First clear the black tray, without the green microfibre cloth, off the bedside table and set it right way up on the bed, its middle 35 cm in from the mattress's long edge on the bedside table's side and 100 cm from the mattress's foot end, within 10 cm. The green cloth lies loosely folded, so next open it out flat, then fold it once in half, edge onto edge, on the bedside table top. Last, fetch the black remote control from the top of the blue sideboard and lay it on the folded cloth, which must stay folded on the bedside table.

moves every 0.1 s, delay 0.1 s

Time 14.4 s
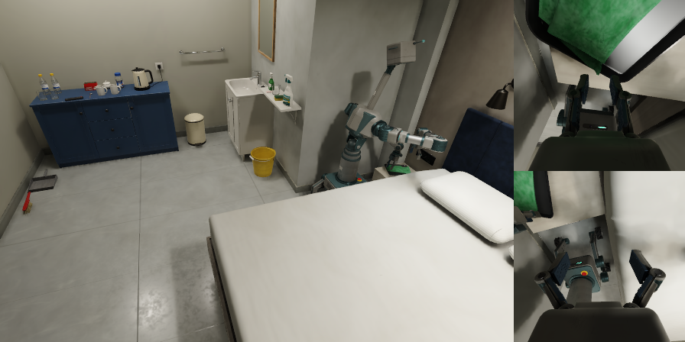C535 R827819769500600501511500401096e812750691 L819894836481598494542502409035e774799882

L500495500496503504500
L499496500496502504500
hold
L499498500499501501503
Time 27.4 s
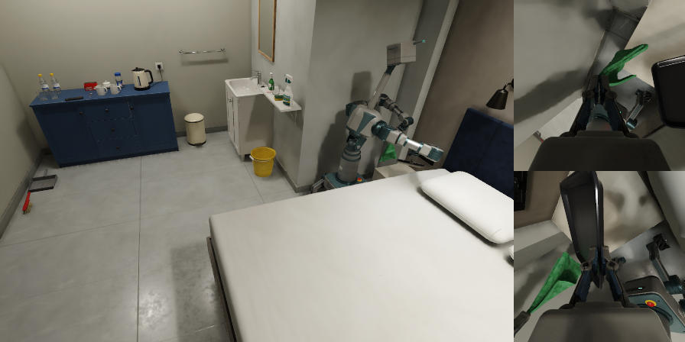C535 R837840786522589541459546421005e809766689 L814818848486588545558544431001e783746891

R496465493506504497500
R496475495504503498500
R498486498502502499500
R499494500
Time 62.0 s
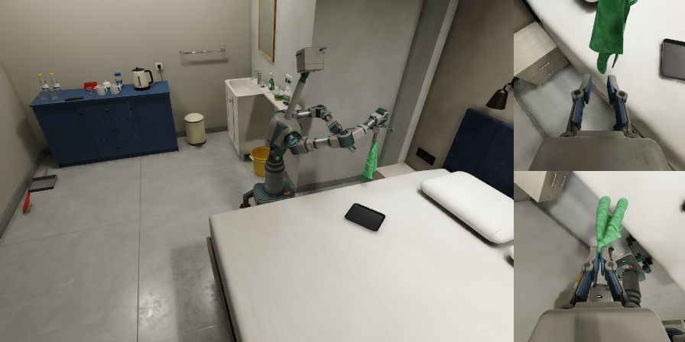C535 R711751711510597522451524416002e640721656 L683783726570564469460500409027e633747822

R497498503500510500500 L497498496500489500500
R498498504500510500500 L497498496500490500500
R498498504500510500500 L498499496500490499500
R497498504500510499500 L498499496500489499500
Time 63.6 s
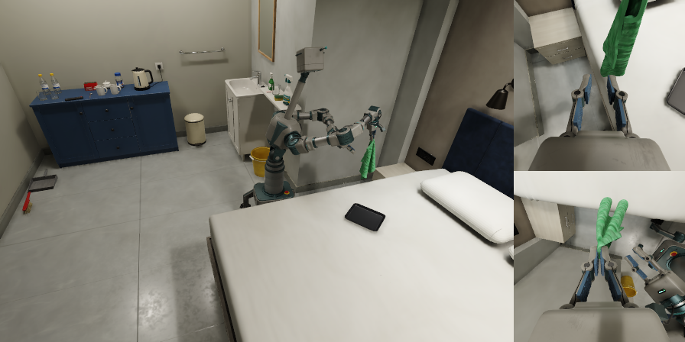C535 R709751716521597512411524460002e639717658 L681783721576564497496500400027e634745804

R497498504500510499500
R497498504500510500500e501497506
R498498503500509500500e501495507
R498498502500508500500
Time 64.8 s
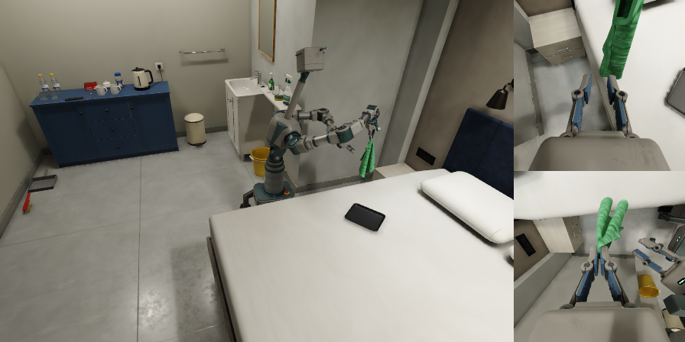C535 R708751718523597508405524479002e638714659 L681783721576564497496500400027e634745804

hold
hold
hold
hold
hold
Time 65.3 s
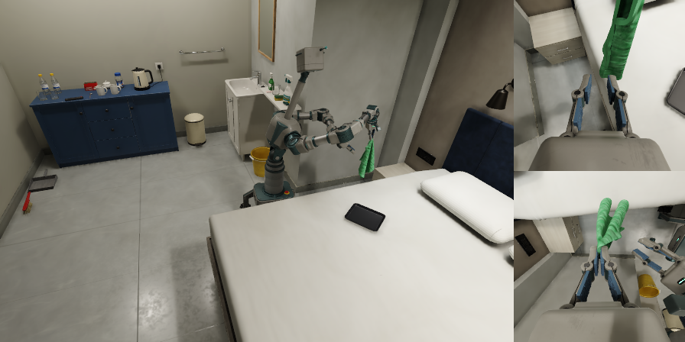C535 R708750718523597508405524479002e638714659 L681783721576564497496500400027e634745804

hold
L502503498500500497500
L506508496500499494497
L509512494500499492500
L511514493500499490496e500509488
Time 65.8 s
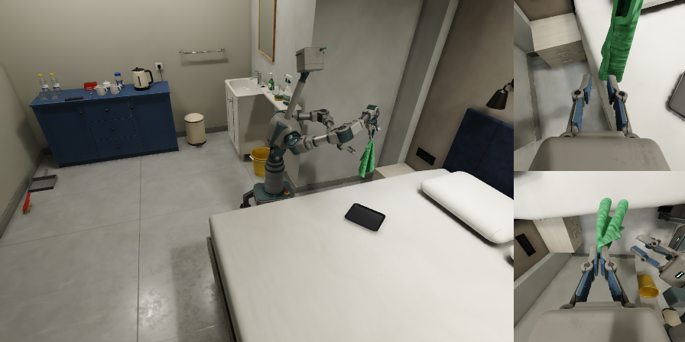C535 R708751718523597508405524479002e638714659 L684787719581559498497500400024e634748801

L513515493499499490500e500510487
L515515495499498492500
L515513496500499494500
L515510498500500496500
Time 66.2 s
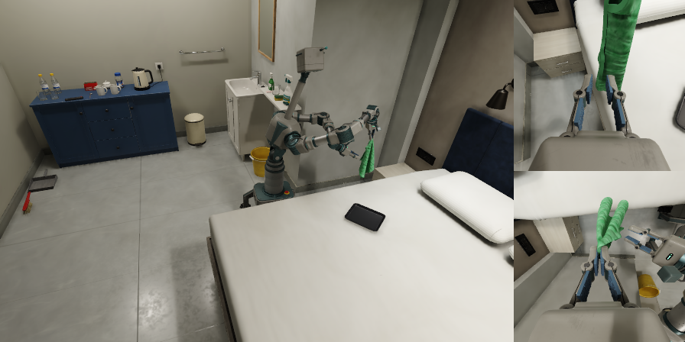C535 R708751718523597508405524479002e638715659 L691794717588548500500500400022e634752796

L514507500
L511505501
L506502501
hold
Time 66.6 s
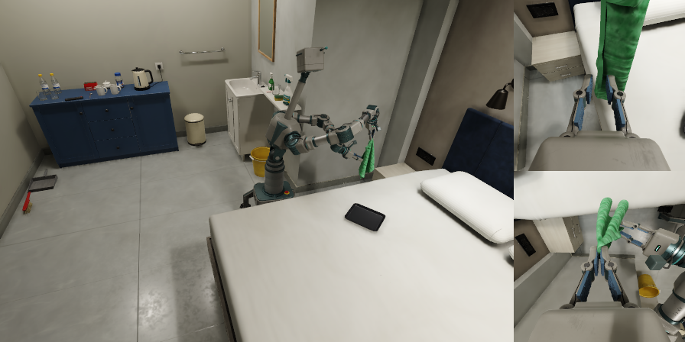C535 R708751718523597508405524479002e638714659 L696797716588547500499500400022e634755795

hold
L498498501500500500477
hold
hold
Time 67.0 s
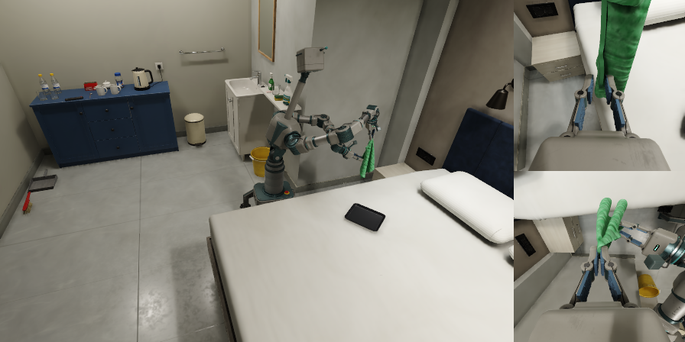C535 R708750718523597508405524479002e638714659 L696797716588547499499500400013e634755795

hold
hold
hold
hold
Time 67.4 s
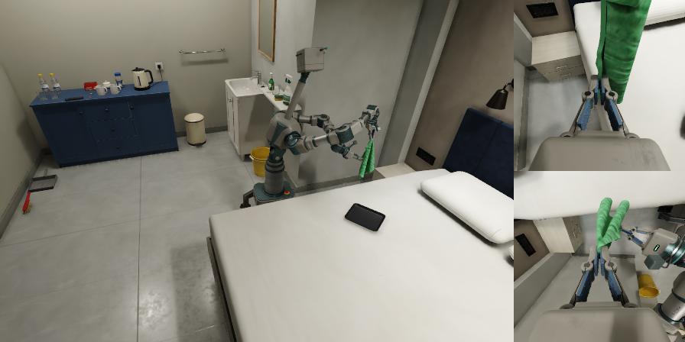C535 R708751718523597508405524479002e638714659 L696797716588547499499500400002e634755795

hold
hold
hold
hold
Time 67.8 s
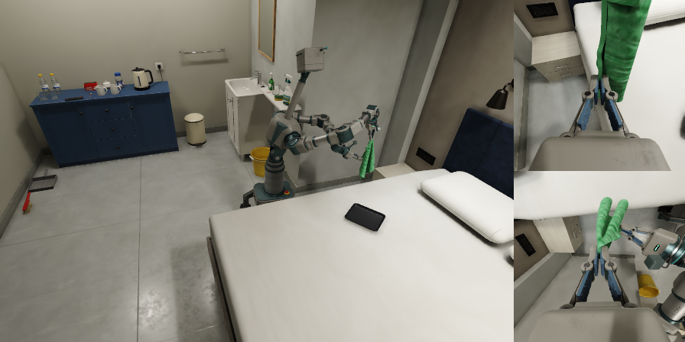C535 R708750718523597508405524479002e638714659 L696797716588547499499500400002e634755795

hold
R494503501499499500500 L494500506501501502500
R489508501499497501500 L489502513501503505500e502496515
R485513501500496502500 L484503520502505509500
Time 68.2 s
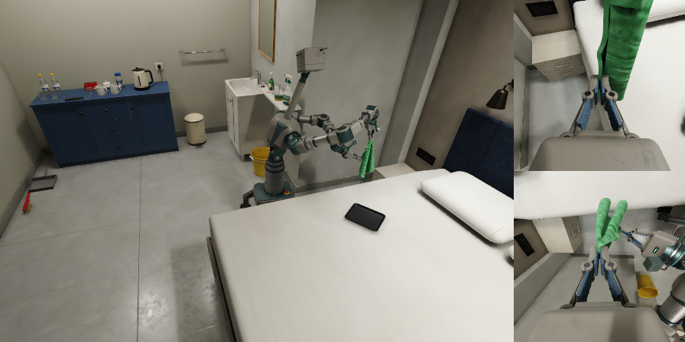C535 R706753718522597507406523476002e638715658 L694798719587550498497501400002e634754798

R482517502500494503500 L481505524503507512500
R480520502499494503500 L479506525504507512500
R479520502499494503500 L478506526504507512500
R479520501499493503500 L478506526503507513500e497495531
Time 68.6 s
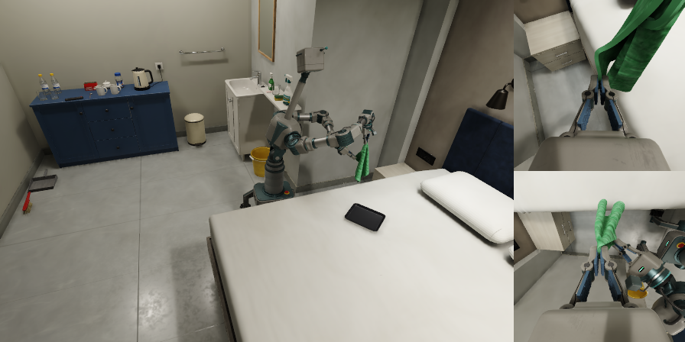C535 R699762718518598508407520468002e637719652 L685801729576564492486505401002e635752813

R480519501499493503500 L478506526503507513500
R480520501500494503500 L478505525504507513500
R481522501500494503500 L479506523504507513500
R482522501499494503500e500507495 L481507521503507512500
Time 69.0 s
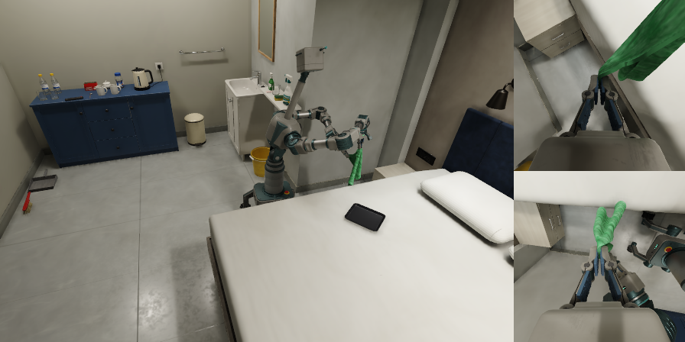C535 R690771718514599509410516459002e636723648 L676804740562578489474506404002e632750826

R481522501499494503500 L482507519503507512500
R481522500499494503500 L482506518503507512500
R482523499499494502500 L483506516503506511500
R483525499499494502500 L485508514503506511500e496499511
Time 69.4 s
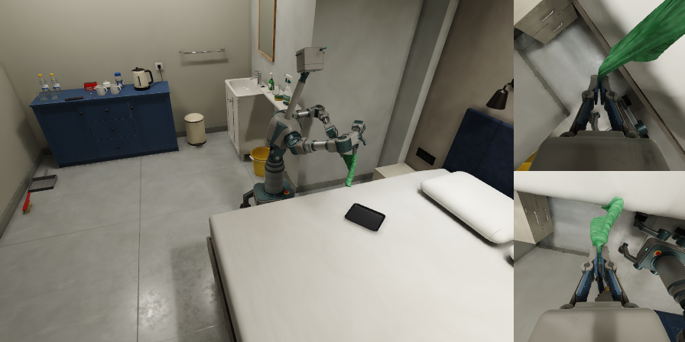C535 R683782718509599509414512451002e635726645 L669807748547588487464505407002e630750834

R483525500500494503500 L485508512503506510500
R483525500500495503500 L486507511503506510500
R483526499499495502500 L486508511503506510500
R484526499499495502500 L487507510503506510500
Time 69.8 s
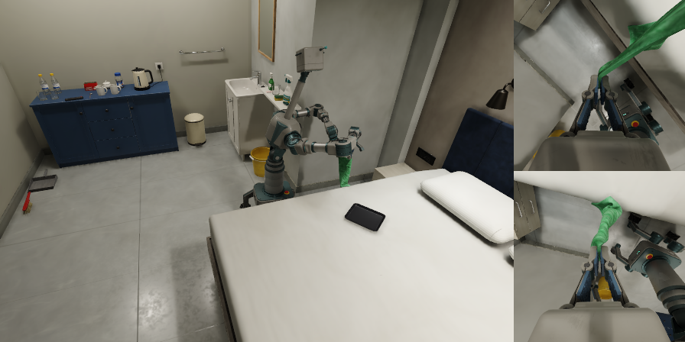C535 R676794718505600508418509444002e636732642 L663812753531594487455503411002e629750838

R484525500500495502500 L487507510503506510500
R484525500500494502500e503510499 L487507510503506510500
R484525499499494502500e503508501 L487507509503506510500
R484525499499495502500 L487507510503505510500
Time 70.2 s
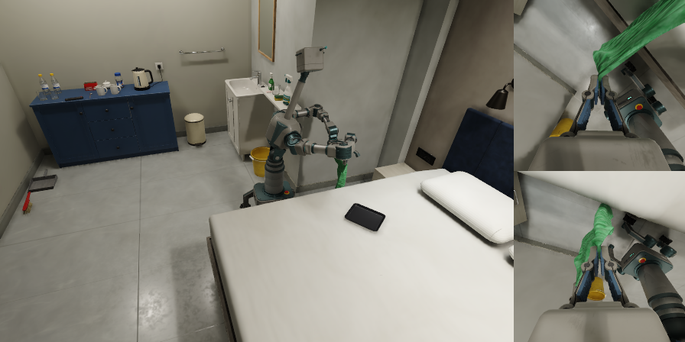C535 R669807718502600508423506437002e636736641 L658815757516598490446500416002e628752840

R484525499500495502500 L487507510503505509500
R486522499500496502500 L489506509502505508500
R489516499499497501500 L491504507502504507500
R493508499499498501500 L494501505
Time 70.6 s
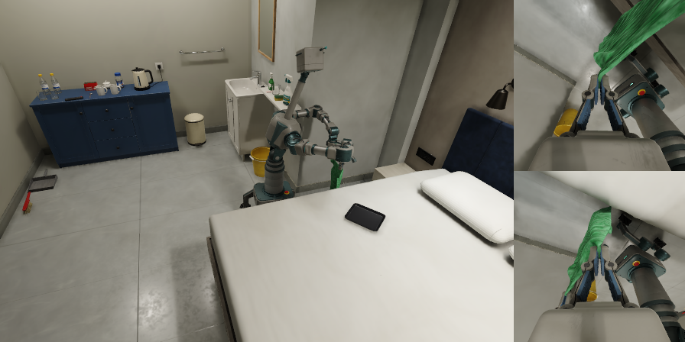C535 R664817717499600508426504432002e637741640 L653818760503600492440495420002e628754841

hold
hold
hold
hold
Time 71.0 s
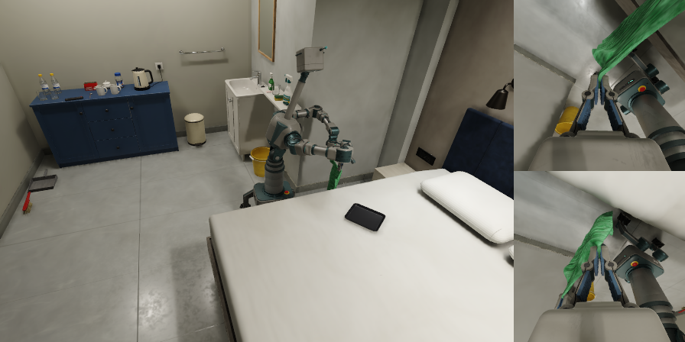C535 R663818717498600508427504432002e637741640 L653819760502600493440495420002e628754841

hold
hold
hold
hold
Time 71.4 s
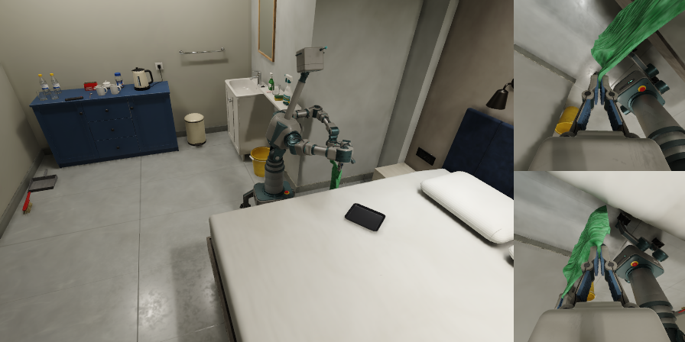C535 R663818717498600508427504432002e637741640 L653819760502600493440495420002e628754841

Le501492497
Le501477495
L500498502e501467491
Le500464489
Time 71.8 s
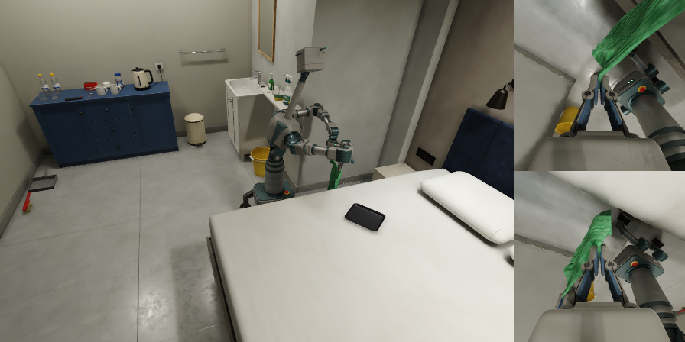C535 R663818717498600508427504432002e637741640 L653819760502600493440495420002e628746839

Le499465487
Le498466485
L500497502e497472488
Le499488493
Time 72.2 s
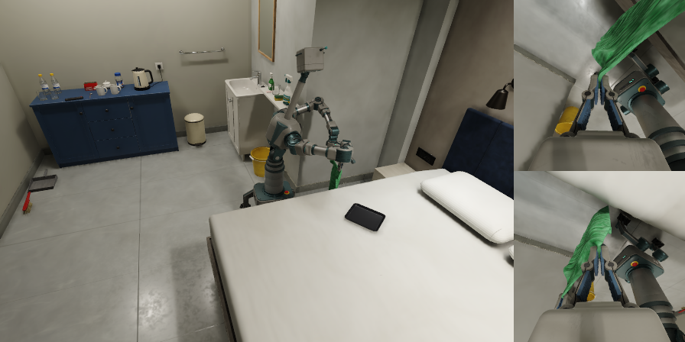C535 R663818717498600508427504432002e637741640 L653819760502600493440495420002e627731834

hold
hold
hold
hold
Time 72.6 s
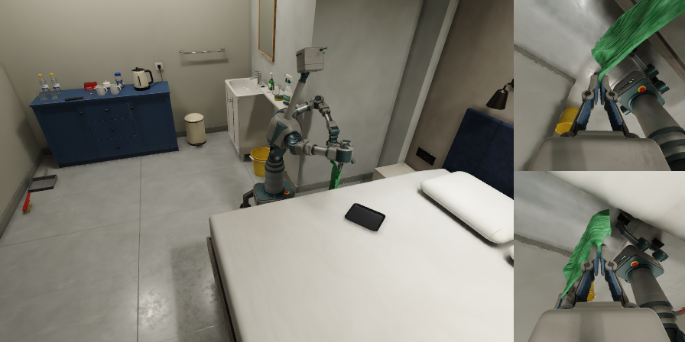C535 R663818717498600508427504432002e637741640 L653819760502600493440495420002e627730834

hold
B503500500
B509500501
B515501501
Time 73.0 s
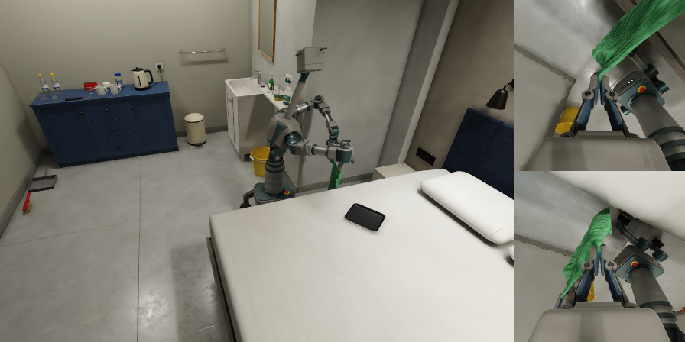C535 R664818718498600508427504432002e639741641 L654818761502600493440496420002e628730834

B521501501
B528501502
B534501502
B539501502
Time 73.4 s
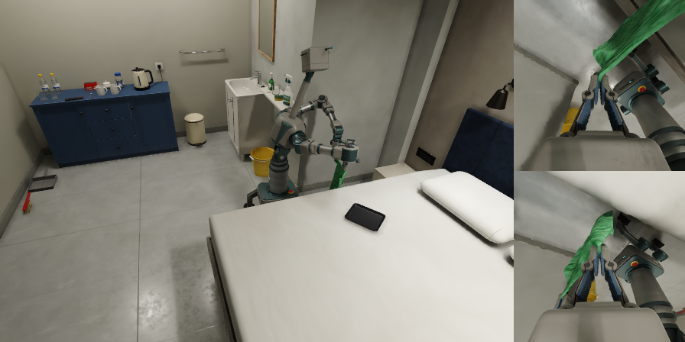C535 R676818721498600508427504431002e650741644 L666819764502600493440495420002e639730837

B544501503
B549501504
B553501504
B558502504
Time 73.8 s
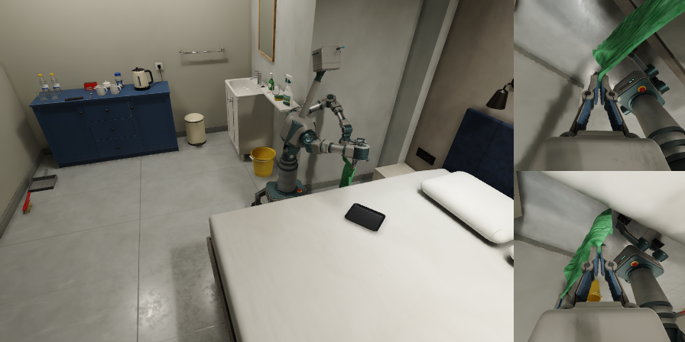C535 R697818727498600508428504431002e672741649 L686819769502600493441495419002e659730843

B562502504
B564502504
B566502504
B569502505
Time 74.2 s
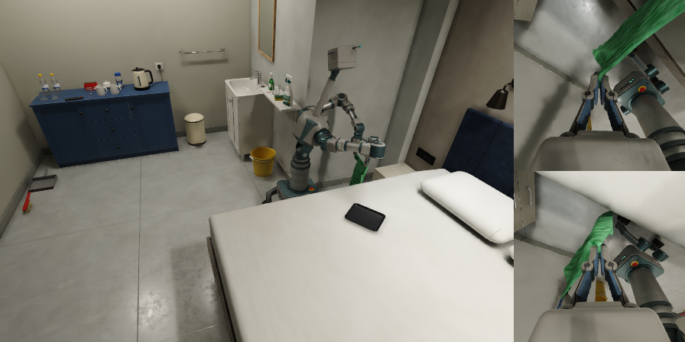C535 R725818735497600508429504430002e701741657 L714819777502600493442495419002e685730850

B571502505
B573502505
B573502505
B572502505
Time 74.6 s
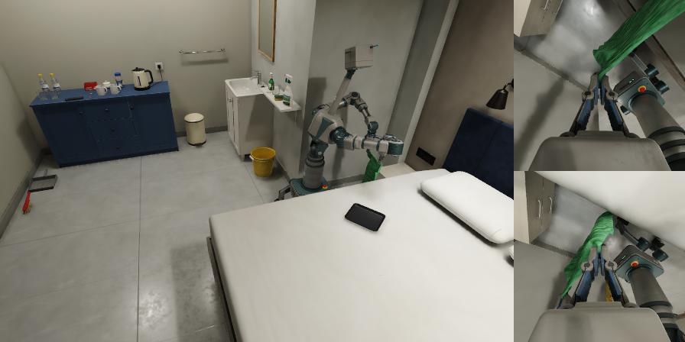C535 R756818744497600508430504429002e733741666 L744819787502600493443495418002e714730859

B572503505
B571503504
B569502504
B567502505
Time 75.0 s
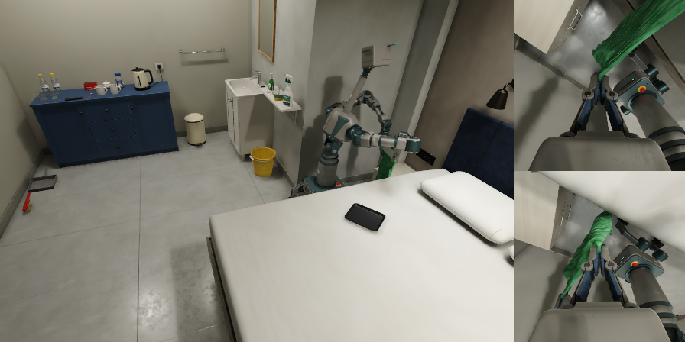C535 R783818753497600507431503428002e757741674 L771819796502600493444495417002e736730866

B564502505
B560502504
B556502504
B553501503
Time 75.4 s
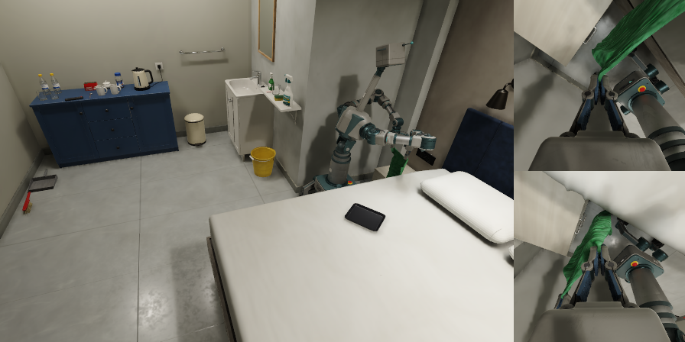C535 R813818763497600507432503427002e792741685 L800819806502600493446495416002e768730877

B549501503
B543501503
B538501503
B532501502
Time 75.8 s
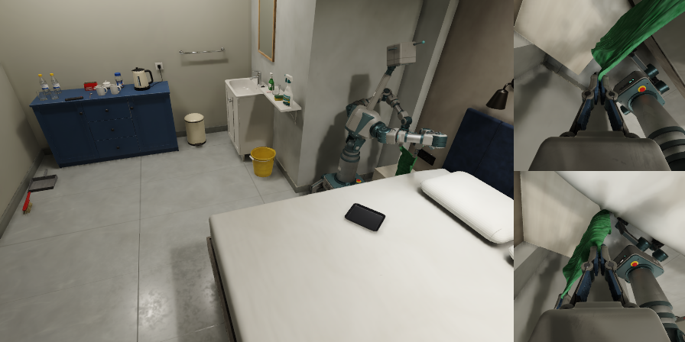C535 R832818770497600507433503426002e812741691 L818819812502600493446495416002e786730883

B526501502
B521501501
B515500501
B508500501
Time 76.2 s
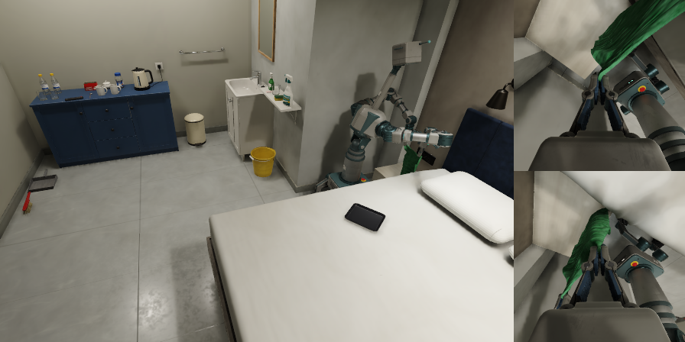C535 R841818773497600507433503426002e821741694 L828819816502600493447495415002e795730886

hold
hold
hold
hold
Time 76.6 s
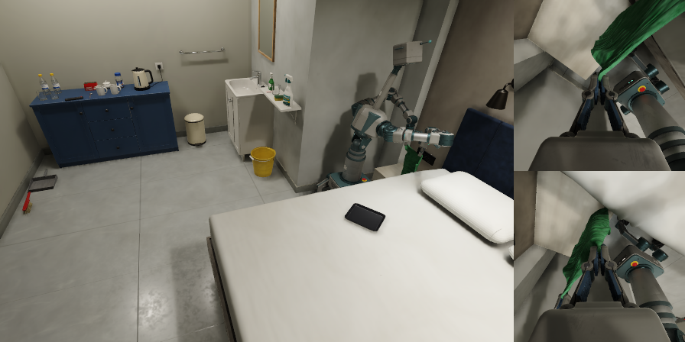C535 R841818774497600507433504426002e822741695 L828819816502600493447495415002e795730887

R499499501500500500500 L499499501500500500500
hold
L499498501
hold
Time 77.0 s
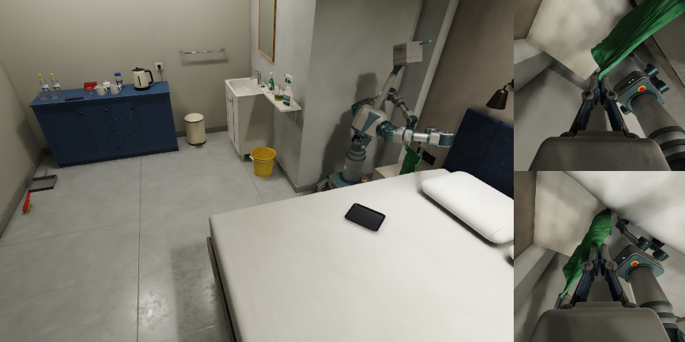C535 R841818774497600508433504426002e822741695 L828819816502600493447495416002e795730887

hold
hold
hold
hold
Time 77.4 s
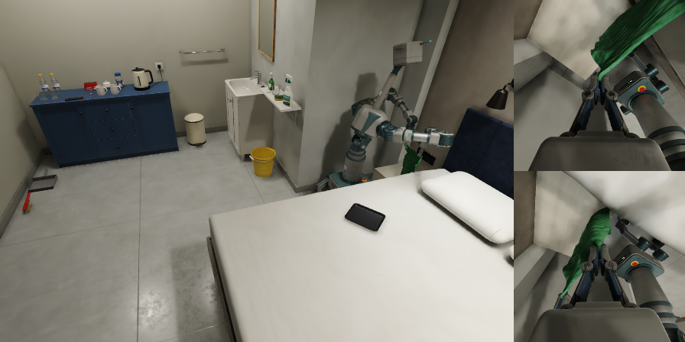C535 R841818774497600508433504426002e822741695 L828819816502600493447495416002e795730887

hold
hold
hold
hold
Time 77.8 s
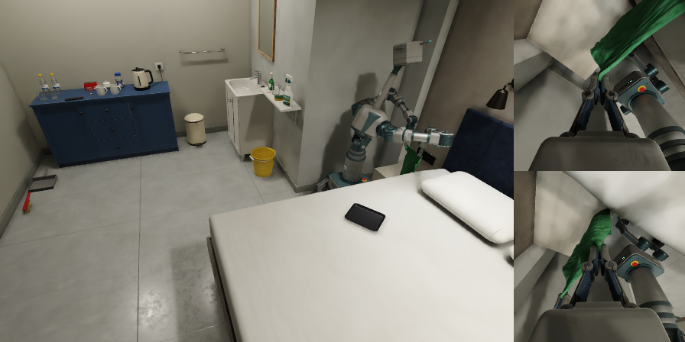C535 R841818774497600508433504426002e822741695 L828819816502600493447495416002e795730887

hold
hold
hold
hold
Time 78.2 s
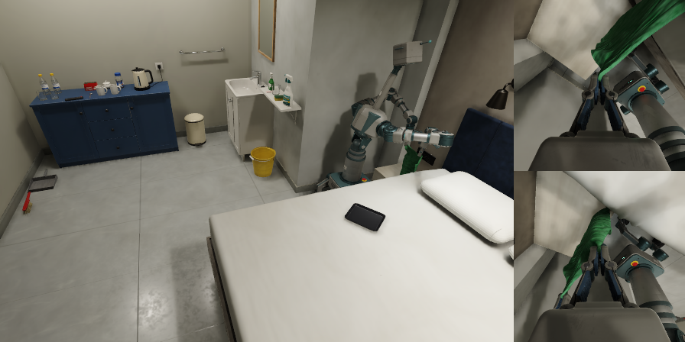C535 R841818774497600508433504426002e822741695 L828819816502600493447495416002e795730887

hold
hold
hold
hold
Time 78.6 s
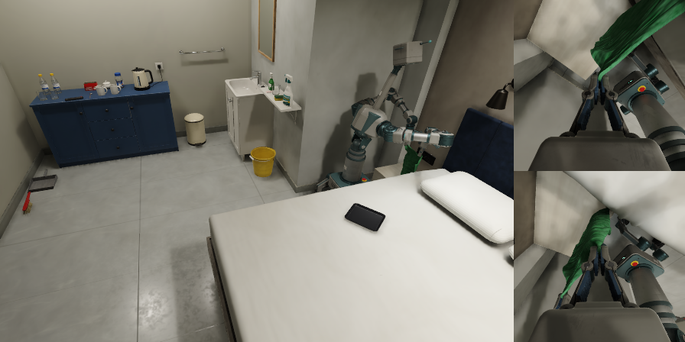C535 R841818774497600508433504426002e822741695 L828819815502600493447495416002e795730887

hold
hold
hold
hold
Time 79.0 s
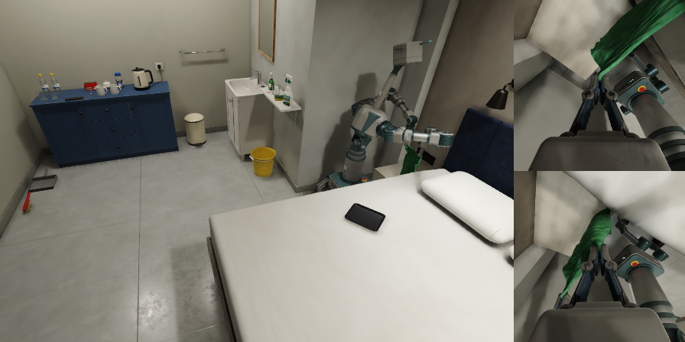C535 R841818774497600508433504426002e822741695 L828819815502600493447495416002e795730887

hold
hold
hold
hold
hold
